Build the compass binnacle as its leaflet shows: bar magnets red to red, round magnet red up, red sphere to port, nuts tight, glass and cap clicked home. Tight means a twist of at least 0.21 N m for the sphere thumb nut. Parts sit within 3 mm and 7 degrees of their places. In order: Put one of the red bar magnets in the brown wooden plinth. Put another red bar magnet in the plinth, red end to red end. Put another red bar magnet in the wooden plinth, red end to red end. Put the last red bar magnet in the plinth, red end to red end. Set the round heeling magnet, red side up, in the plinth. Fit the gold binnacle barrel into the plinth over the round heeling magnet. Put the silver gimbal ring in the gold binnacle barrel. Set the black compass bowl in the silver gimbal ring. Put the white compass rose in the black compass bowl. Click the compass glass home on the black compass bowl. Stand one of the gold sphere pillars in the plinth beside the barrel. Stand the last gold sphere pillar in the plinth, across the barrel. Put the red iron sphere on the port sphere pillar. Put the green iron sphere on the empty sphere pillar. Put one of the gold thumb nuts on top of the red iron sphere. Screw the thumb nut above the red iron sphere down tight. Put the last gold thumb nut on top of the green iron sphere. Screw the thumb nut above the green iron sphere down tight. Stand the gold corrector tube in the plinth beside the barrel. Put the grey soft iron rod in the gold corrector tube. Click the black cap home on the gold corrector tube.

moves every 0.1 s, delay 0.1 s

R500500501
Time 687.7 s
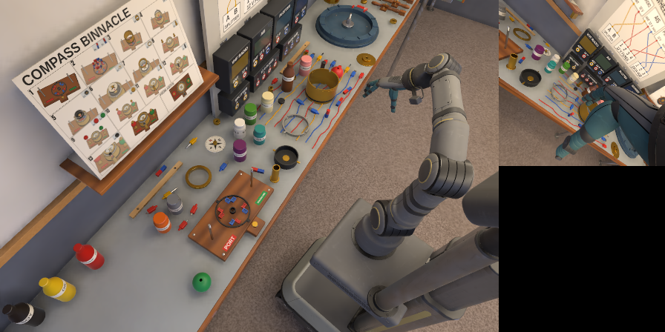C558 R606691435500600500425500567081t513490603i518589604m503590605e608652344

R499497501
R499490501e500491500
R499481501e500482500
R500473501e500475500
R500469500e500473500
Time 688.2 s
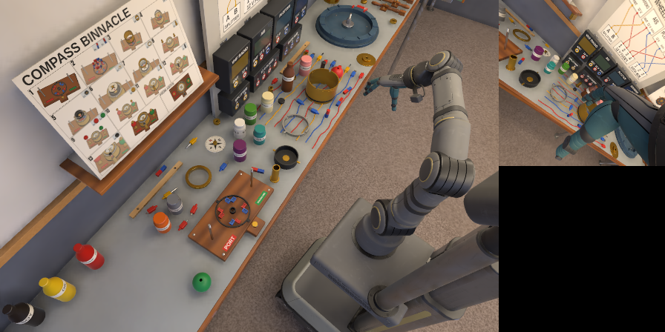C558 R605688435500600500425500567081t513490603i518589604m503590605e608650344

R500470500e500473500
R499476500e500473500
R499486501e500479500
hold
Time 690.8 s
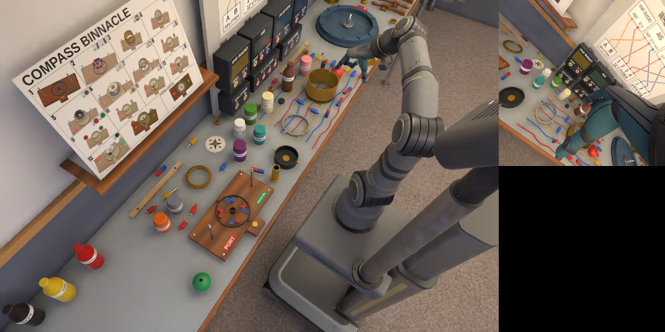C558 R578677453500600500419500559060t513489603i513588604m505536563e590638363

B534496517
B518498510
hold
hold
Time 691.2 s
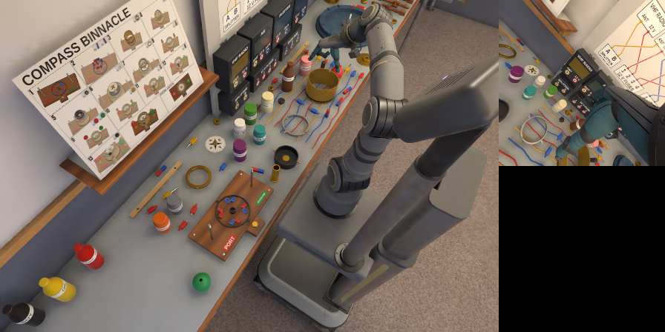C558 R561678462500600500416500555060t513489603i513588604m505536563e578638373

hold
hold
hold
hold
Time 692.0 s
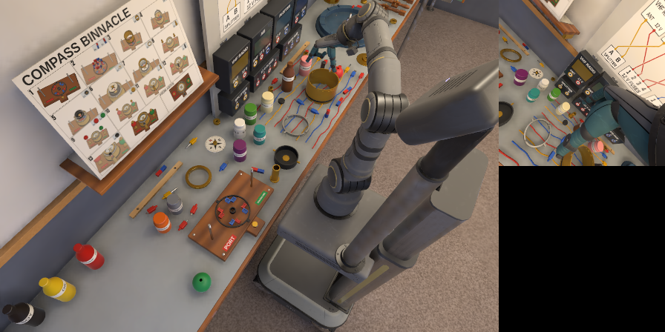C558 R558679463500600492414504550054t513493604i513582606m505536563e577638377

R447533525475481498500
R440538521476478497500t500499499i500500499
R434541510483477496500t500497498i500498499
R433542498492477496500t500501500i500497500
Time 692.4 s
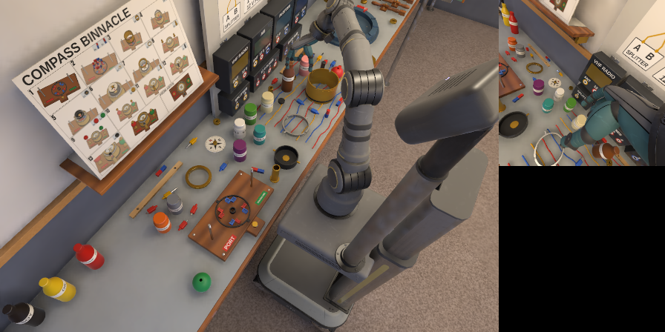C558 R542689470507594467405517528044t513501605i513578605m505536563e571643401

R433540483503478498500t500517500i500484500m500500498
R435537472511479500500t500504500i500496500m501500500
R437535464517481503500t500498500i500503500
R439534459521481505500m500500501
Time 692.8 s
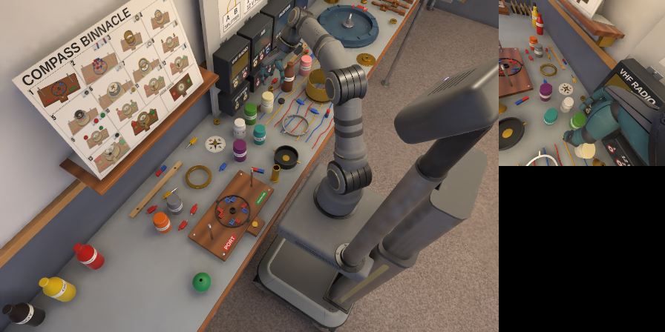C558 R521703465518594472402519504032t513508605i513569606m505536562e563647407

R441534457522482507500
R442534456523482508500
R442534456522482509500
R442534456522481509500
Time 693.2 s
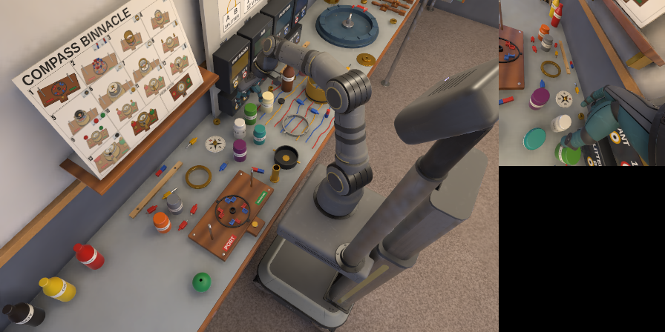C558 R501714452513599499402513487042t513502605i513577606m505536562e562643397

R442534457521481511500
R443534457521481512500
R443535457520482513500
R444535458519482514500
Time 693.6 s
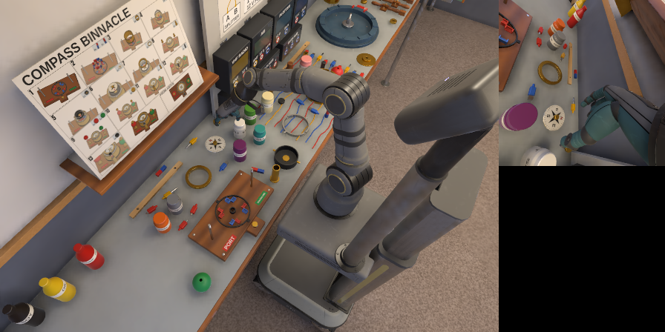C558 R482725439499597524405506469042t513502605i513577606m505536562e560642393

R443535459517482514500
R442535462515481513500
R440534466511480511500
R437531470508479509500
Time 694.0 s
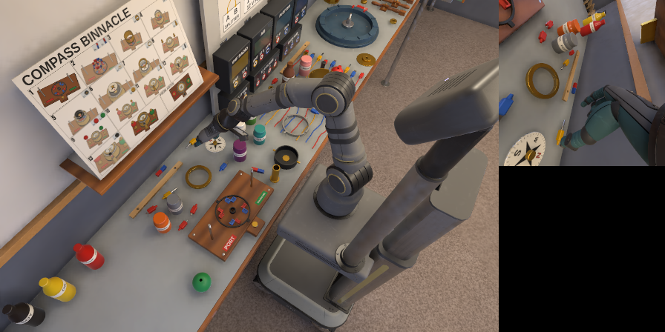C558 R463737426479590539413501450042t513502605i513577606m505536562e554646398

R433529475503478506500
R430527479499478502500
R432525485496478498500
R437523489495479495500
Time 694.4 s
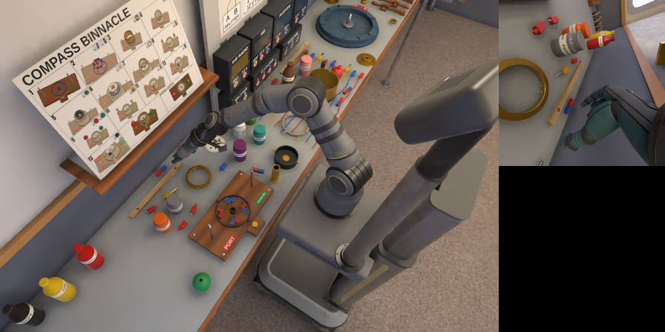C558 R441746417465587535428498431042t513502605i513577606m505536562e540658407

R447519493496482493500
R458515495497485493500
R473510497498490495500
hold
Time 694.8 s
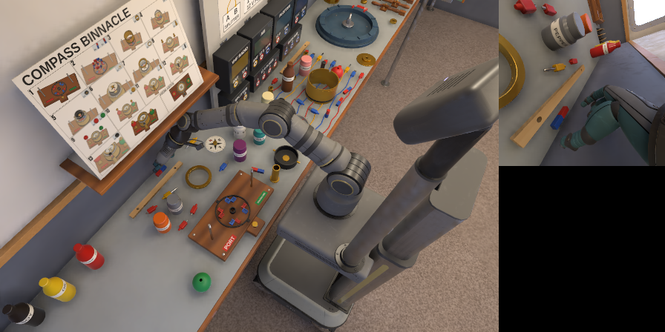C558 R424752414465591524443500418042t513502605i513577606m505536562e522676403

hold
hold
hold
hold
R501505501
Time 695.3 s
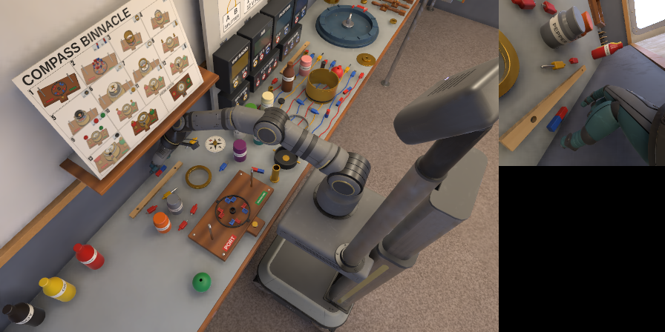C558 R421753413466591522445500416042t513502605i513577606m505536562e519683403

R502511500
R502518500
R501521500
R501520500
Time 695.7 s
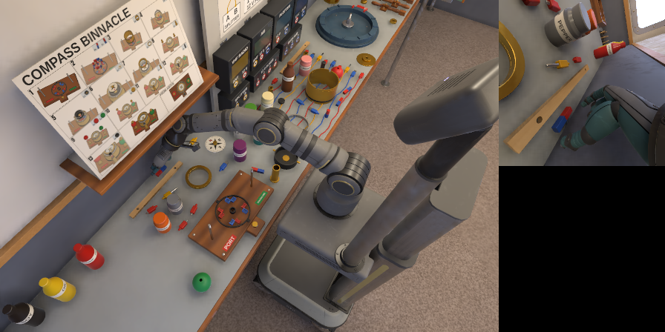C558 R422757413466591522445500416042t513502605i513577606m505536562e519684403

R501517501
hold
R500505501
R500501500
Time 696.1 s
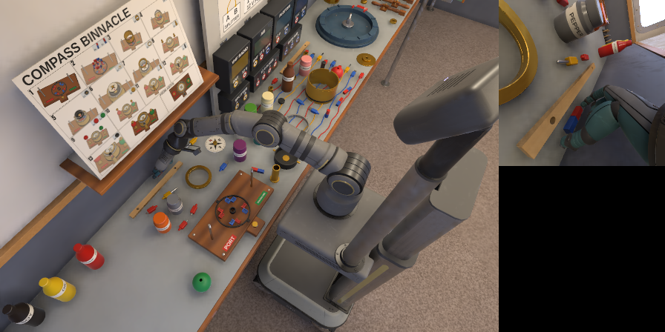C558 R422762413466591522445500416042t513502605i513577606m505536562e518688404

hold
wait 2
Rt500503500i500496500
hold
Ri500496500
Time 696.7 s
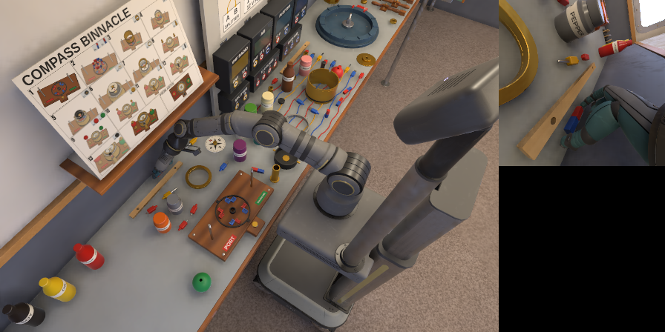C558 R422763413466591522445500416040t513503605i513575606m505536562e518688404

Rt500502500i500496500
Rt500502500i500496500
Ri500496500
Rt500502500i500496500
Rt500502500i500496500
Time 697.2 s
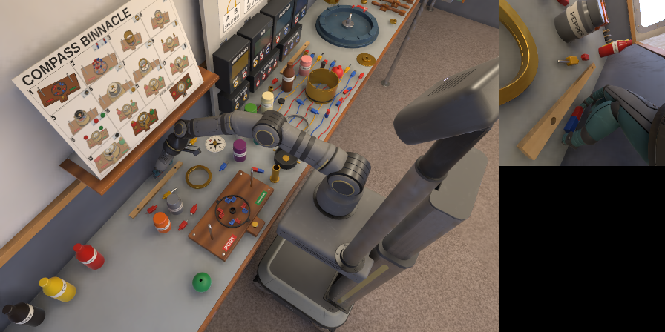C558 R422763413466591522445500416035t513506605i513570606m505536562e518688404

Rt500502500i500495500
Rt500499500i500500499
Rt500504500i500495500m500500499
Rt501511499i501489498m500500497
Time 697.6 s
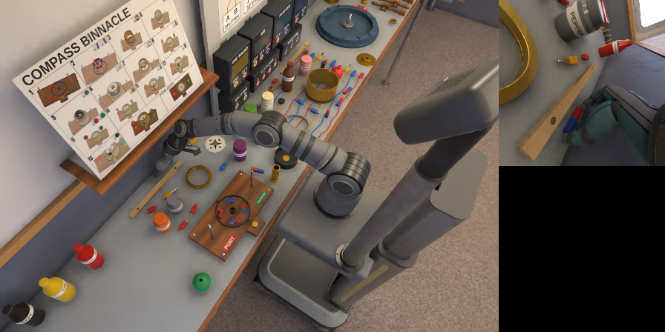C558 R422763413466591522445500416033t513506605i513567605m505536562e518688404

Rt501517498i501484497
Rm500500497
R502493499500499501500t501518498i502483497m500500497
R504481497500499502500
R510470490498497505500m500500497
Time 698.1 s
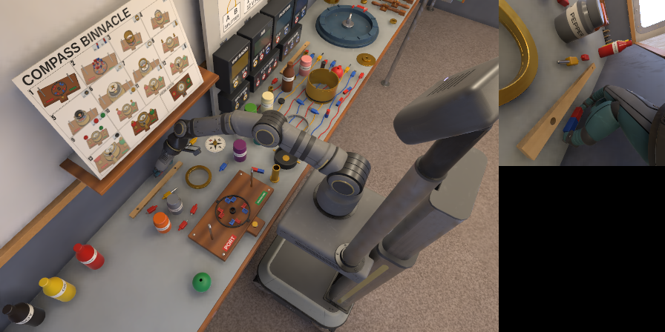C558 R422762413465591522446500416030t513508605i513565605m505537558e518688404

R519463478496495510500
R528460466494493513500e535449513
R536459454494493513500m500500498
R539461445495498508500
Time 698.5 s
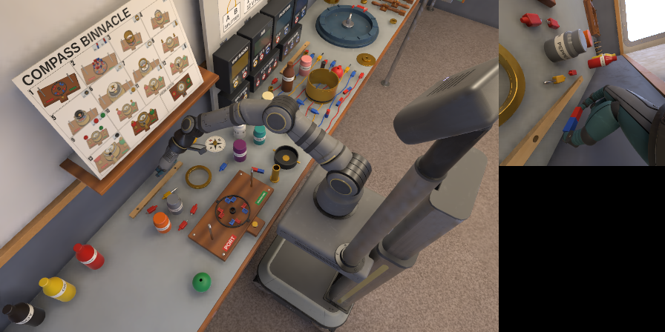C558 R427750406455588516451490414030t513508605i514565605m505537556e525675407

R538464439497505498500
R535468434499510488500m500501498
R532471431500512479500
R526474432500509475500
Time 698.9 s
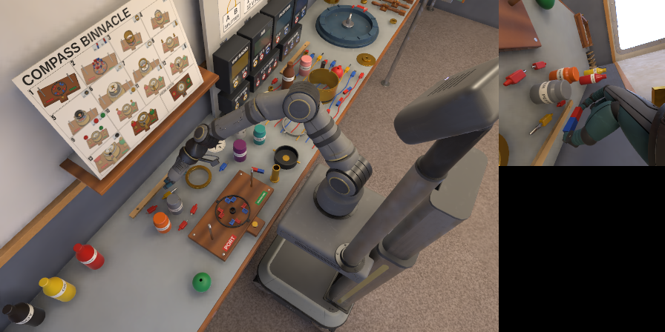C558 R439739386458589516446489416030t513508605i514565605m505537553e536658403

R520480436501502475500
R514493448501497479500
R508512465501495486500
R504520482
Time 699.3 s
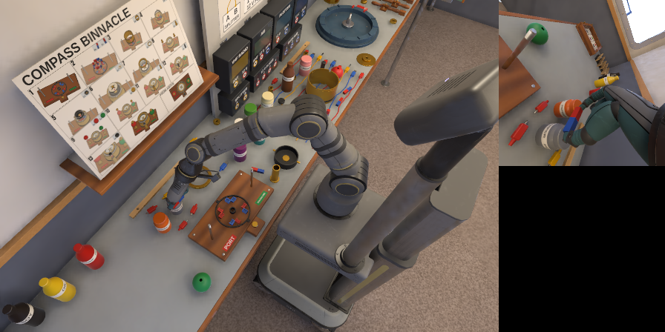C558 R447735366482597517443504418031t513508605i514565605m505538553e537651384

R502517492500498496500
hold
hold
hold
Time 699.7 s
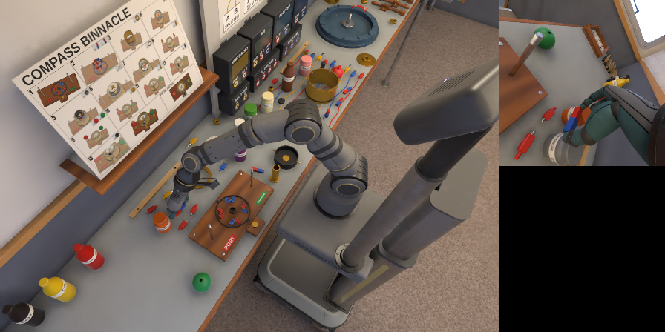C558 R448740363486598517446507416031t513508605i514565605m505538553e534653382

hold
hold
hold
R500499502
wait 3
R501499501
B495494500
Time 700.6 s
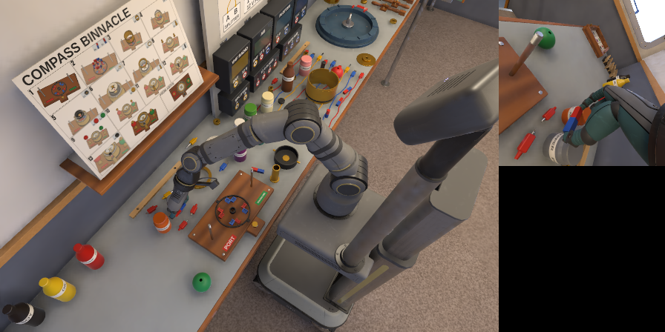C558 R447740363486598517446507416031t513508605i514565605m505538553e534653382

B487484500
B478473500
R503497501 B471464500
B466457499
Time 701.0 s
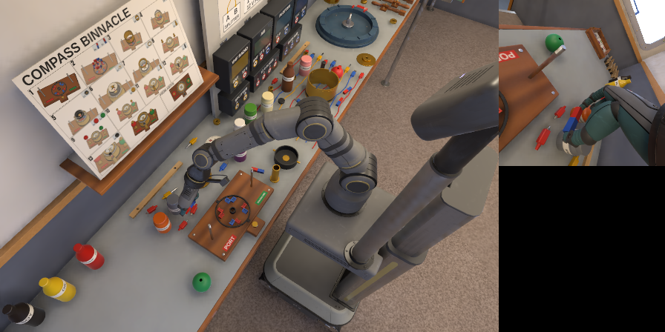C558 R458740367486598517446507416031t513508605i514565605m505538553e542653384

B463454499
B462453500
B464455500
B469461499
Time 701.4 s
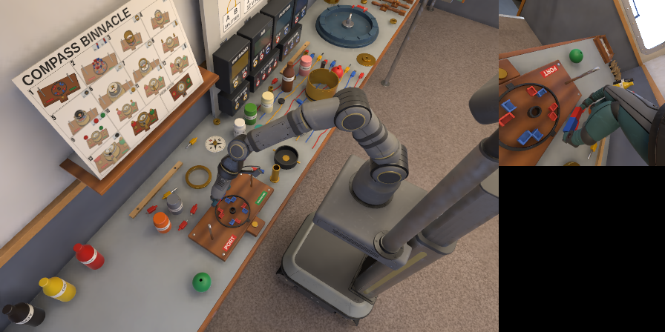C558 R482740374486598517446507416031t513508605i514565605m505538553e565653392

B476470499
B484480500
B493491500
hold
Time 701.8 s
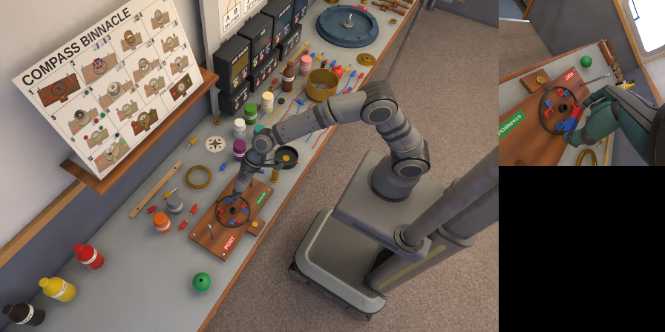C558 R496739379486598517446507416031t513508605i514565605m505538553e582653397

hold
hold
hold
hold
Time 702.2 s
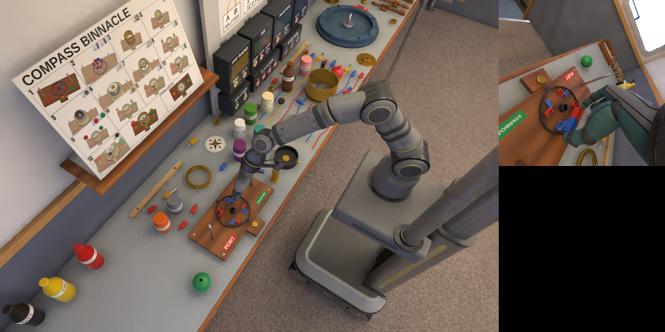C558 R496740379486598517446507416031t513508605i514565605m505538553e582653398

hold
R493507499500500499500
R484514498499500498500
R475522496498500496500
R470527495498500496500t502518498i500484497
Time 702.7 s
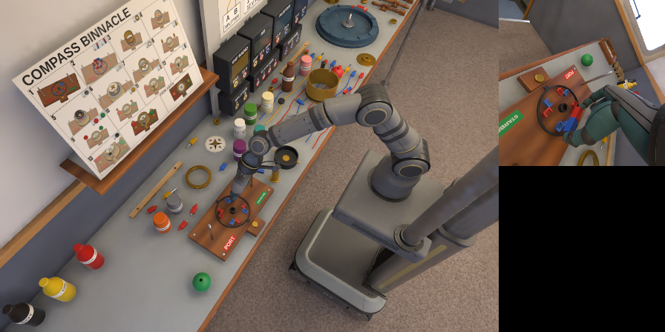C558 R493742379488598517446508416031t513508605i514565605m505538553e580655397

R471527495498500496500
R474524494499500497500
R482516497
hold
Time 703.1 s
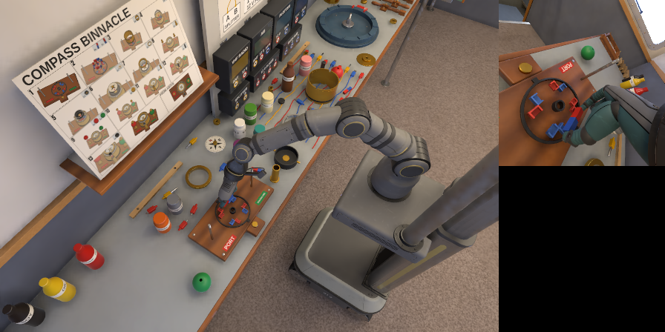C558 R484751377493599515446509416031t514508605i512565605m505538553e570666396

hold
hold
hold
R500500500t500518498i503483497
R500502500500499500500
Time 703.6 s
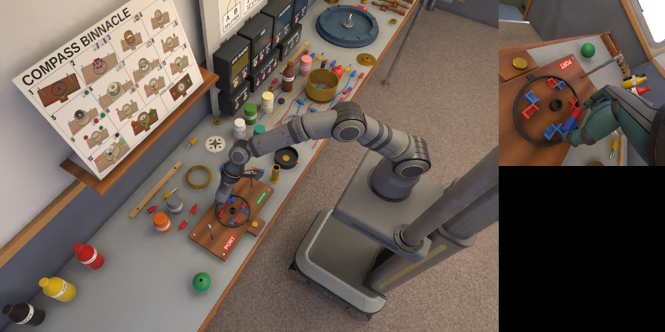C558 R482752376493599515446509416031t514508605i512565605m505538553e568669396

R500504499501498501500
R499505498502497501500
R500505499502497501500
R500504499
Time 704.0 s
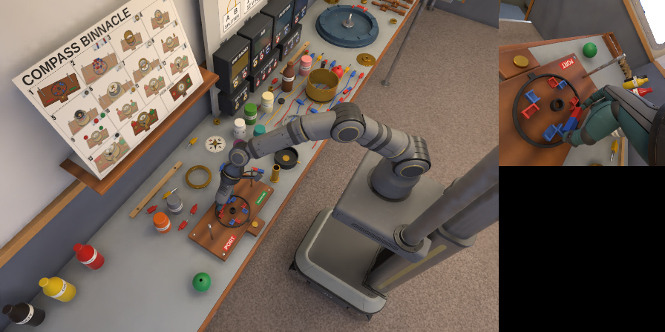C558 R482754376492598516448510415031t514508605i513565605m505538553e567670396

R500503499t499517498
R499502498499500501500
R500501500495500503500
R500501502492500505500
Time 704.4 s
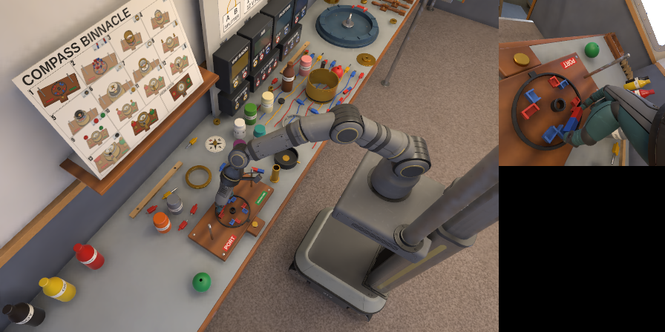C558 R482755375491598516449510415031t512508605i513565605m505538553e567671395

R500500503
R498500503497500503500
R499500502501500505500
R500500501504500508500
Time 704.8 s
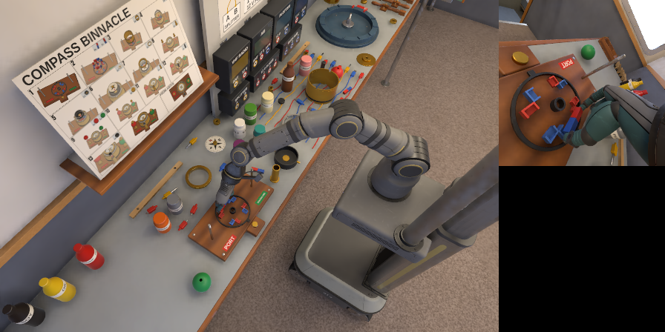C558 R481755376487599510449502414031t512507605i513564605m505538553e567671399

R502500500507500511500
R503501499508500513500
R504502499509500514500
R504502499509500513500
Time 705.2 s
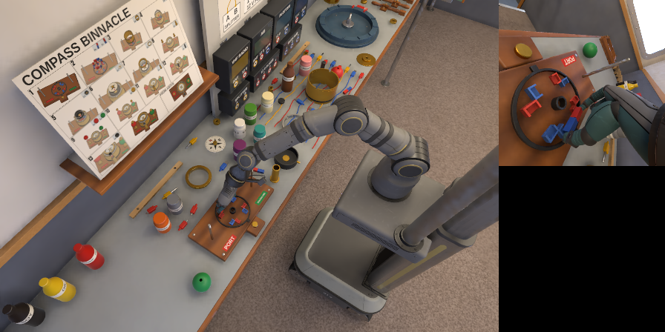C558 R481755375475595517448502415031t513507605i513564605m505538553e569668400

R503502500507500510500
R503502500
hold
hold
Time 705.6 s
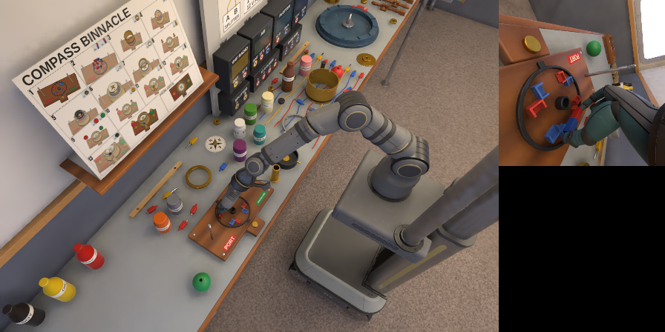C558 R482756375465591524448503415031t513508605i513564605m505538553e571665402

hold
hold
Rt500513499i501489498
Rt500504500i500497500
Rt500499500i500501500
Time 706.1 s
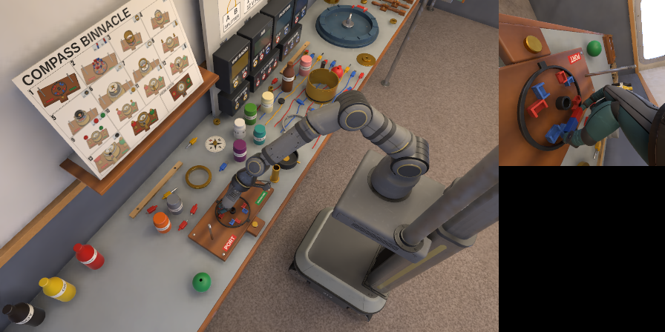C558 R482756375465590524448502415031t512507605i512565605m505538553e571665402

Rt500498500i500501500
Rt500498500i501501500
Rt500498500i501502500
Rt500495500i501508500m500500502
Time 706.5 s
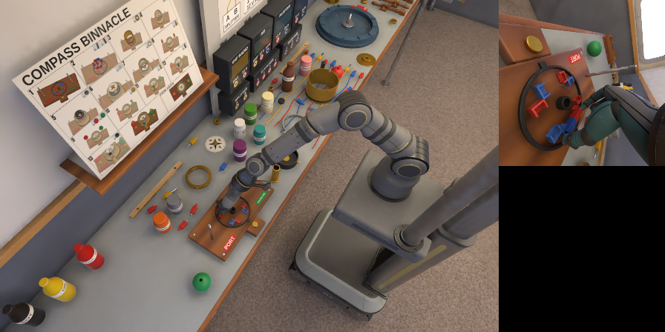C558 R482756375465590524448502415035t513505605i512567605m505538553e571665402

Rt500496500i500510500m500500505
Rt500499500i500508500m500498506
Rt500502500i500502500m500499506
Ri500499500m500500505
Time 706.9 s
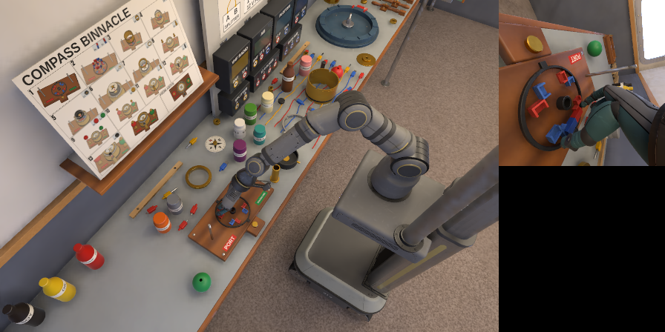C558 R482756375465591524448503415042t513502605i513576605m505536558e571665402

hold
R500497501
R500493501m500500501
R500489501
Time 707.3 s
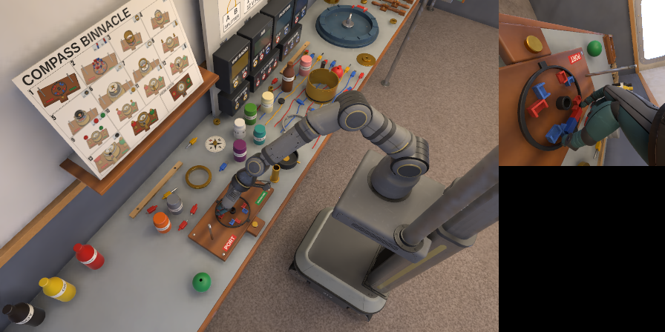C558 R482756375465591524448503415040t513504605i513575605m505537562e571665402

R500490501
hold
hold
hold
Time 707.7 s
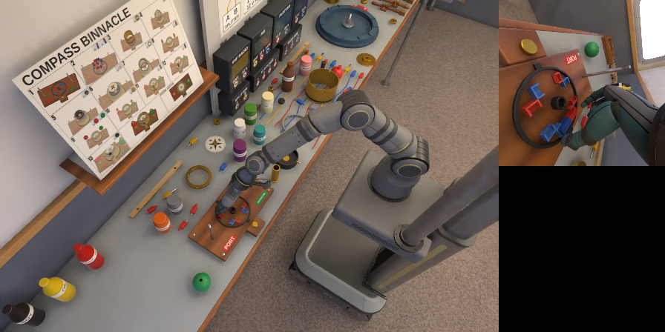C558 R482753375465590524448503415039t513504605i513575605m505537562e572664401

hold
R501499500i500501500m500500501
Rt500496500i502505500m500501511
Rt500491500i505509500m499514531
Rt500487499i505512499m499539540
Rt500489499i505508500m500550531
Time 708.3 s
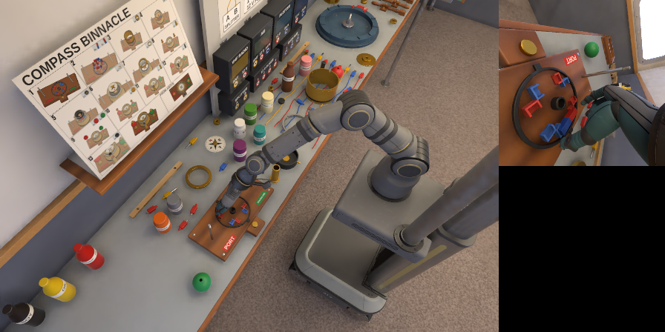C558 R482753375465590524448503415051t512498605i516582605m504541583e572664401

Ri503505499m501537513
Rm501522501
hold
hold
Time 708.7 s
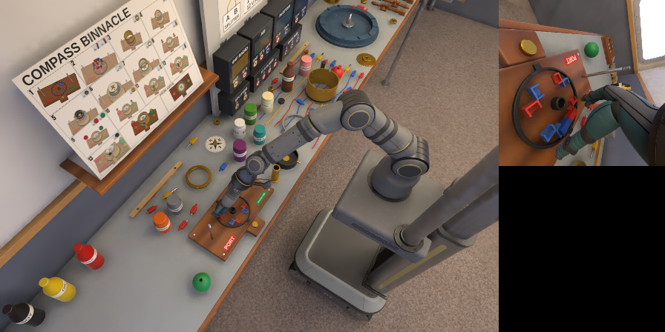C558 R482753375465590524448503415081t513490603i519587605m505587605e572664401

hold
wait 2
R501489502t500504501i501500500m501498500
R502477504t500511501i501494500m501492500
R506463509499498498500t500516501i500489500m500487500
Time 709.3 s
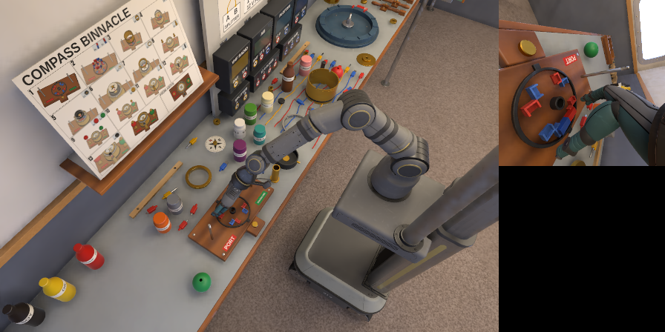C558 R482752375465590524448503415081t512491604i520586605m505589605e573663401

R512455516497497496500t500514500m500487500
R520450528495495493500t500512500i500490499m500487500e526476505
R528450540494493490500t500513500i500488500m500488500
R536454550492491487500t500514500i500488500m500488500
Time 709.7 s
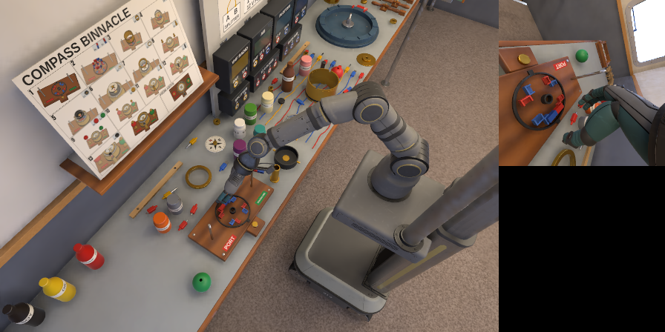C558 R486738381468593520451502413052t513508604i520573605m506573605e579657401

R541460557491490484500i500488500m500488500
R544469561491489483500t500503500i500495500m500493500
R543479561491489482500t500502500i500495500m500495500
R539494554492490484500i500499500m500499500
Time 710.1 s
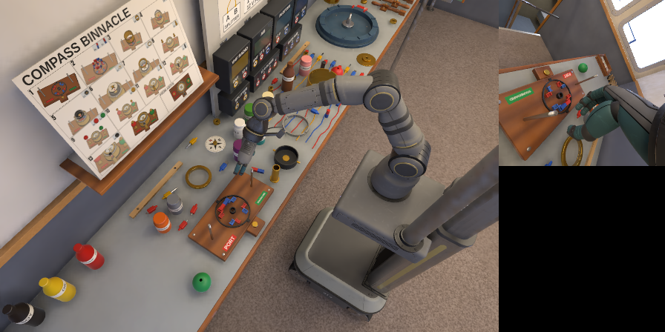C558 R499726398482598509461501408029t513519604i520561605m505560605e587652407

R533510546494491486500t501506498i500496499m500497499
R525528535496493489500t500499500i500499500m500500501
R518542525497495492500t500505499i500497499m500497499
R511553515t500499501i500500501m500499501
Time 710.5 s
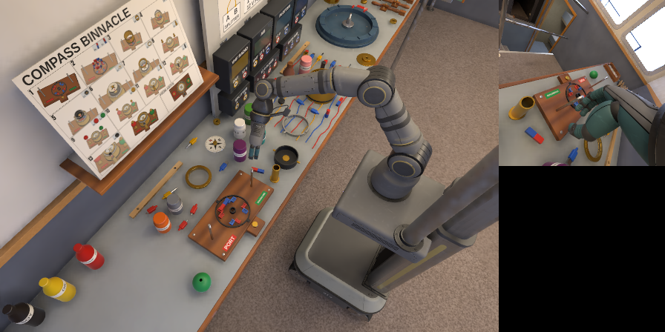C558 R510730412496600501471500404024t513521604i520558605m505559605e586655414

R506558509499499497500t500503500i500499500m500498499
R503555504t500498501i500500501m500501501
R502547502
R501531501
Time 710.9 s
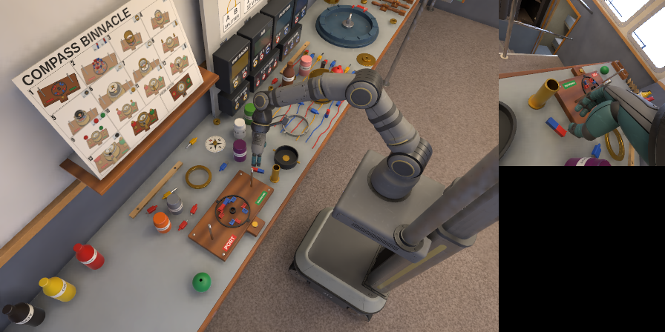C558 R512747415500600500472500404022t513522604i520557605m505557605e581662419

R501516500
hold
hold
hold
